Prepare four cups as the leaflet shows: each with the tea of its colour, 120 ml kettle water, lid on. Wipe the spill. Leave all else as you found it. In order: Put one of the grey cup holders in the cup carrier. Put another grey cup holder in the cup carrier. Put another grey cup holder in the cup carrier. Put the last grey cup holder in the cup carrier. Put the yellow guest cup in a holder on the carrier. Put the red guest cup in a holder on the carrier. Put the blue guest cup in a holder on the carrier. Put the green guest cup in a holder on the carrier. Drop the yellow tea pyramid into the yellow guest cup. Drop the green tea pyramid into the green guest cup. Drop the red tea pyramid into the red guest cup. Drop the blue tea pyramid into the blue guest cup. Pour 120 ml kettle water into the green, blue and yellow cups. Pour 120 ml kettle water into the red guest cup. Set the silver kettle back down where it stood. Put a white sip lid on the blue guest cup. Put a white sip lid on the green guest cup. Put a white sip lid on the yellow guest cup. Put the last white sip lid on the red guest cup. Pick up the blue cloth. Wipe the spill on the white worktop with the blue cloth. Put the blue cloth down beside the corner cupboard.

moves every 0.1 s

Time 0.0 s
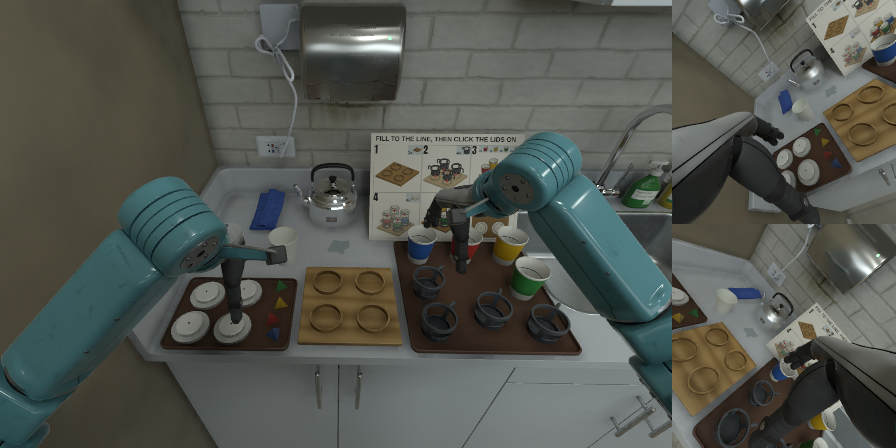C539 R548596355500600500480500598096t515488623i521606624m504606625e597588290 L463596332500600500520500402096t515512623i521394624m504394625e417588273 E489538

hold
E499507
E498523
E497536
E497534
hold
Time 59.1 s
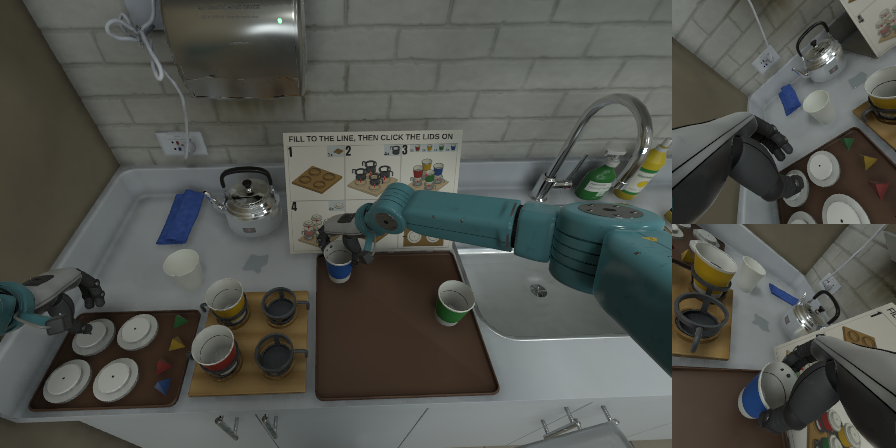C547 R503647362500600500421500561062t515509625i523586626m506585626e577574309 L396630315500600500521500402032t515477624i523430625m506430625e390596221 E488547

R474467479m500499500
R463470470499500500500t500501500i500501500e492492506
R456475464t500500499e483496506
R455481462e477501505
R455485464t500501500e473504503
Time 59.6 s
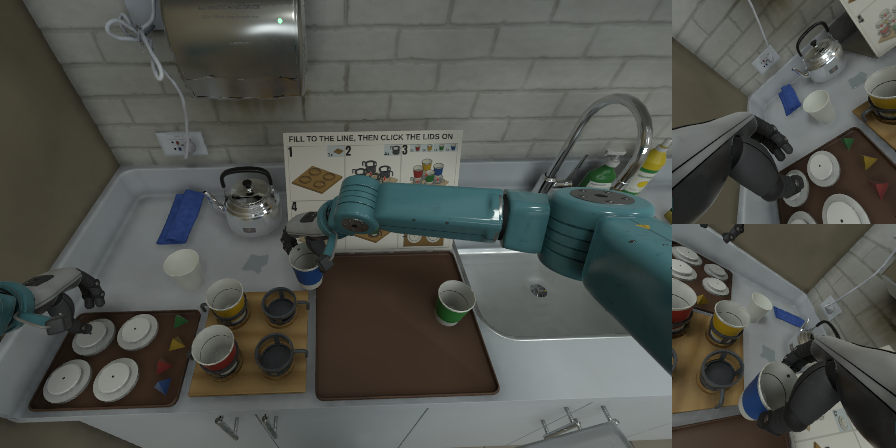C547 R484632347500600500421500561064t515508624i524587626m506585626e572572311 L396630315500600500521500402032t515477624i523430625m506430625e390596221 E488547

R461491469e473506501
R470499475t500501501e477507499
R481504484m500500499e485506498
R492503493e493503499
R498501499t500504500i500499500m500498500e499500500
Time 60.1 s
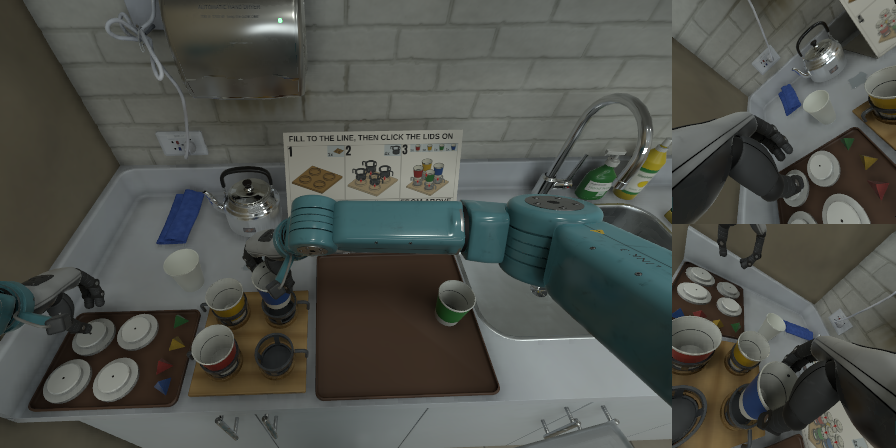C547 R471631336500600500421500561064t515507625i524587626m506586625e562574311 L396629315500600500521500402032t515477624i523430625m506430625e390596221 E488547

Rt501508500i500497500m500496500
Rt501509500i500496500m500495500
R500501500t500507500i500497500
R501508500t500504500i500498500m500497500
R502516500t500503500i500499500
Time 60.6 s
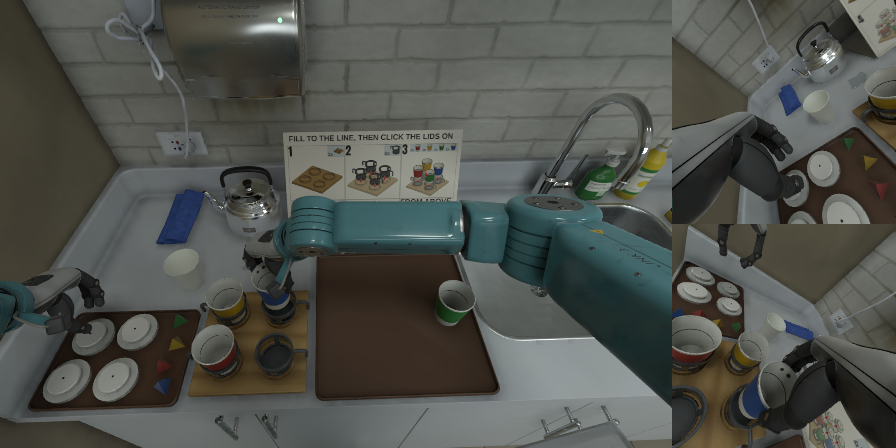C547 R471631336500600500421500561061t516509625i524586626m506585625e562575311 L396629315500600500521500402032t515477624i523430625m506430625e390596221 E488547

R502522500t500501500m500498500
R501524500i500500499m500499500
R500522500t500501500
R500517500t500501500i500501500
R500513500
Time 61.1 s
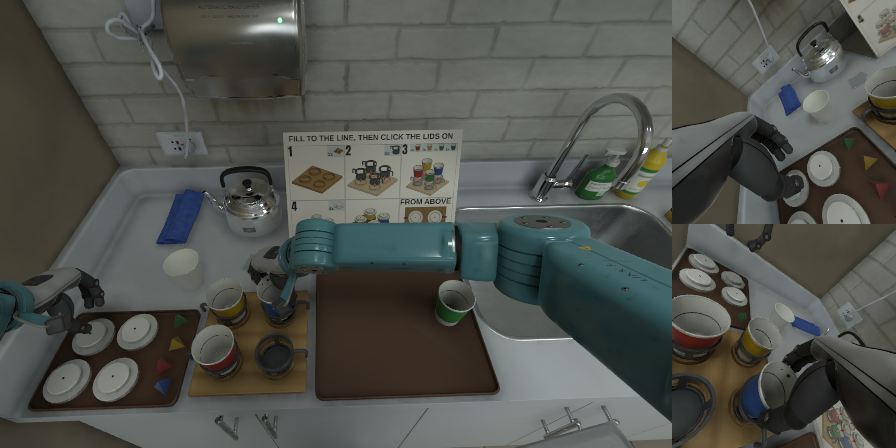C547 R471643336500600500421501561063t515508625i524587625m506585626e561580308 L396629315500600500521500402032t515477624i523430625m506430625e390596221 E488547

R500510500t500500499
R500507500t500501500m500499500
Rt500500501i500500499m500501500
Rt500499500i500501499
Rt500498500i500502500m500502500
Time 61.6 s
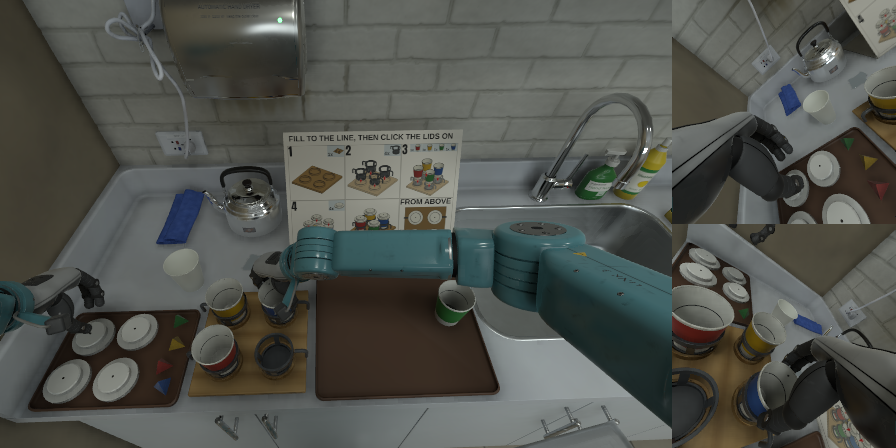C547 R471646336500600500421500561065t515507625i524587625m506586626e560581307 L396629315500600500521500402032t515477624i523430625m506430625e390596221 E488547

Rt500497500i500503500m500503500
Rt500495500i500506500m500506500
Rt500489500i500510500m500511500
Rt500492500
Ri500504500
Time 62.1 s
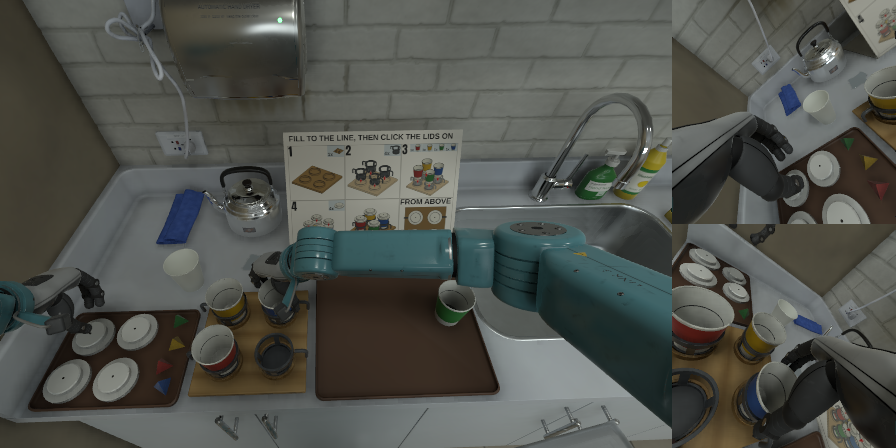C547 R471646336500600500421500561086t515497625i524598625m506597626e560581307 L396629315500600500521500402032t515477624i523430625m506430625e390596221 E488547

R500498500t500499499
R502486500
R507474500
R522470500t500499500e526483508
R538473500e539482505
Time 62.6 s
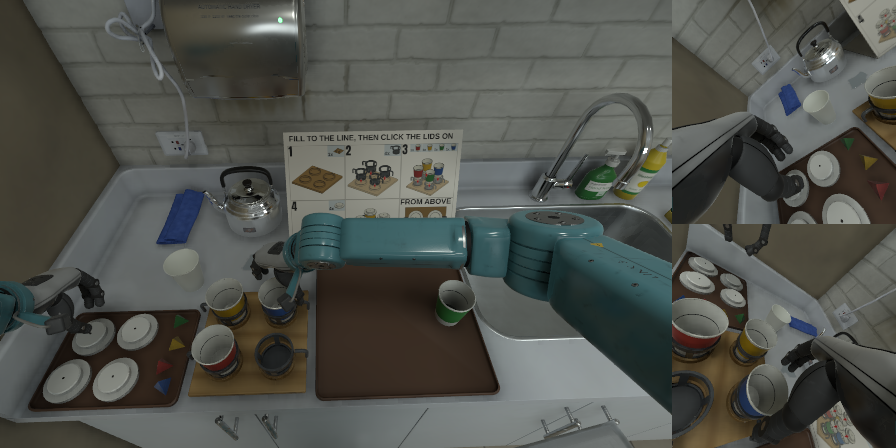C547 R475637336500600500421500561088t515496624i524598625m506598626e566577309 L396629315500600500521500402032t515477624i523430625m506430625e390596221 E488547

R551484500e550486498
R559495500e555489490
R562502500e556489485
R562503500e554486481
R562503500
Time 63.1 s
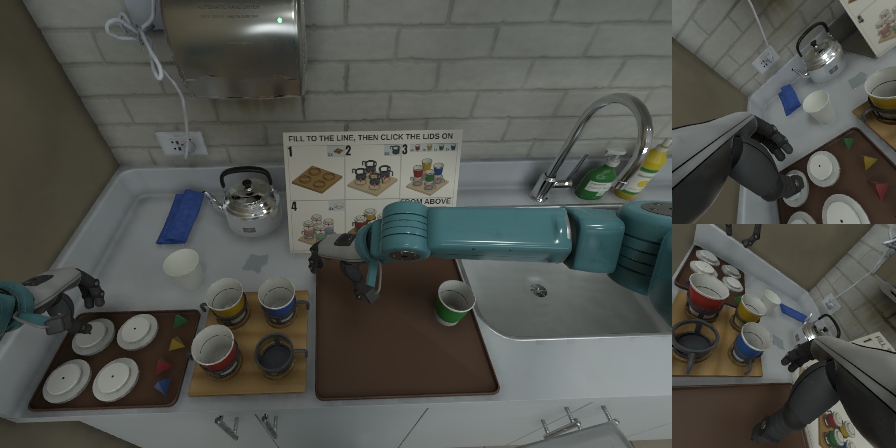C547 R505634336500600500421500561088t515495624i524598625m506598626e593570304 L396629315500600500521500402032t515477624i523430625m506430625e390596221 E488547

R562502500
R562503500
R562503500
R562502500
R561502501
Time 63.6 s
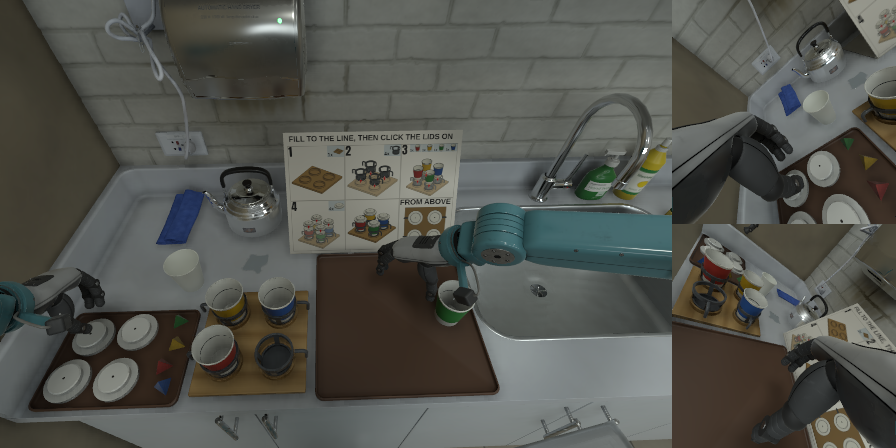C547 R537635336500600500421500561088t515495624i524598625m506598626e616561289 L396630315500600500521500402032t515477624i523430625m506430625e390596221 E488547

R560503501
R554505501
R540510500500500500500
R525513500
R511509500
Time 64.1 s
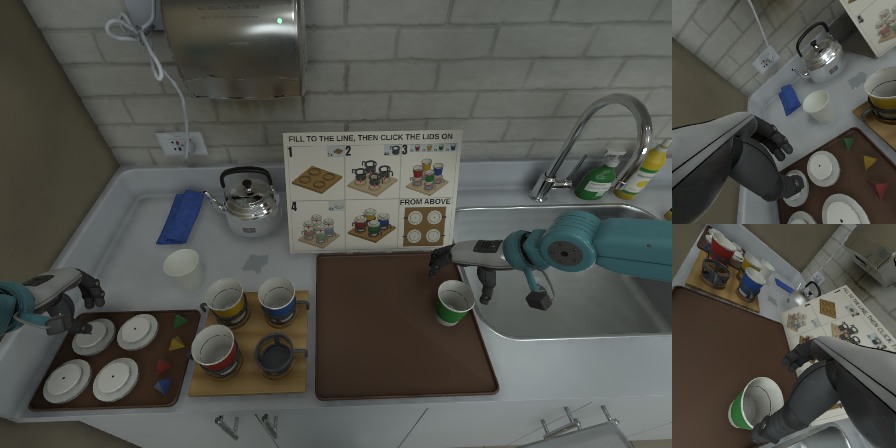C547 R561639336500600500421500561088t515495624i524598625m506598626e625554279 L396630315500600500521500402032t515477624i523430625m506430625e390596221 E488547

R503503501
hold
R500500500
hold
R500504500
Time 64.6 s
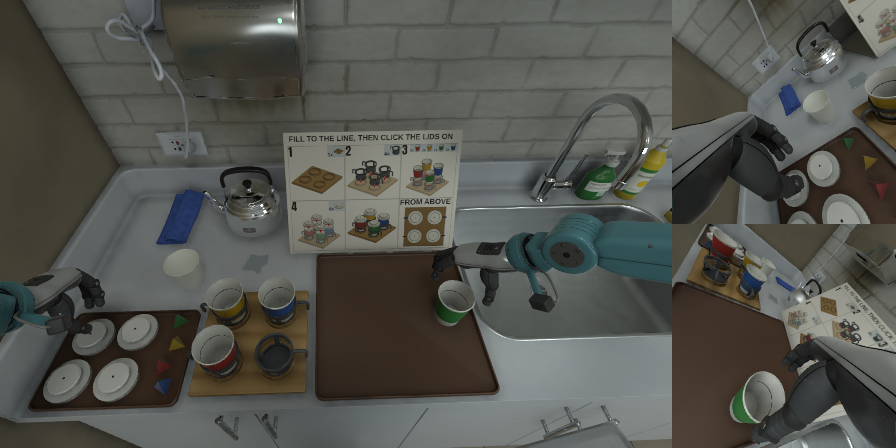C547 R562640336500600500421500561088t515495624i524598625m506598626e625554279 L396630315500600500521500402032t515477624i523430625m506430625e390596221 E488547

R500509499
R499515499
R499518500t500501500i500498500
R500517500t500506500i500492500m500495499e495505507
R501515500t500512500i500493500m500489499
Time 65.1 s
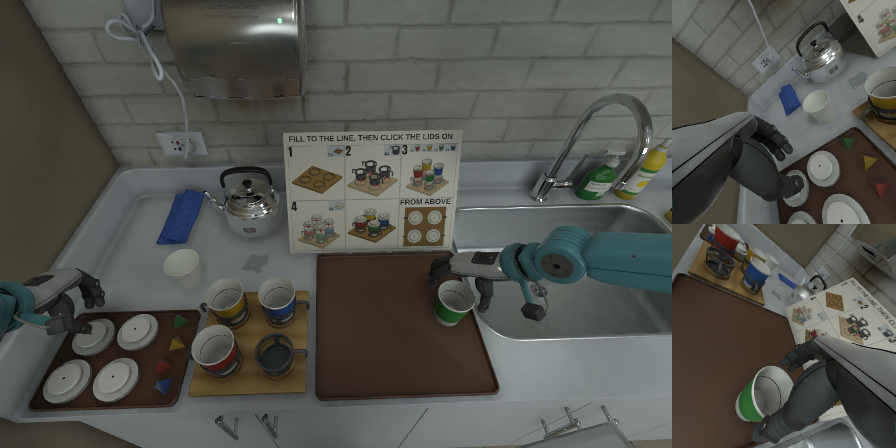C547 R562647336500600500421500561084t515497624i524595625m506597625e623557281 L396630315500600500521500402032t515477624i523430625m506430625e390596221 E488547

R500510501i500493500m500489500
R500505500t500504500i500495500m500495500
Rt500501500
Rt500506500i500495500m500497500
Rt500502500i500498500m500499500
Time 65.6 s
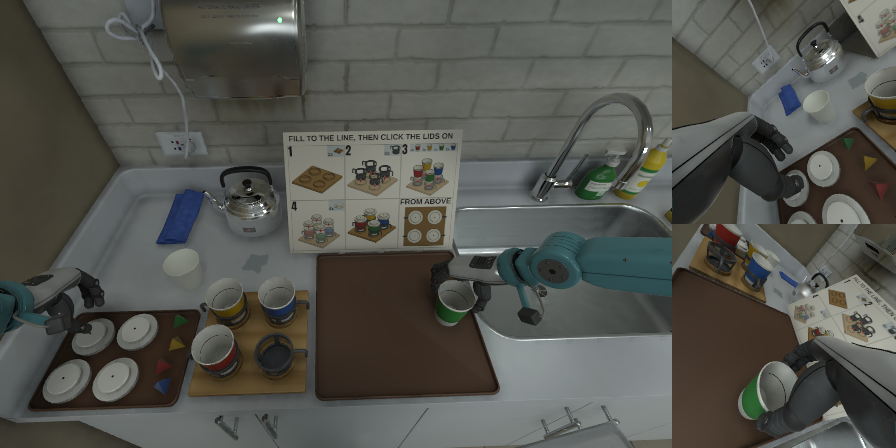C547 R562649336500600500421500561066t515506624i524587625m506587625e622558282 L396629315500600500521500402032t515477624i523430625m506430625e390596221 E488547

Rt500505500i500496500m500497500
Rt500507500i499495501m500497500
Rt500505500i500497500m500498500
Ri500496500m500498500
R499498499t501503500i500497500
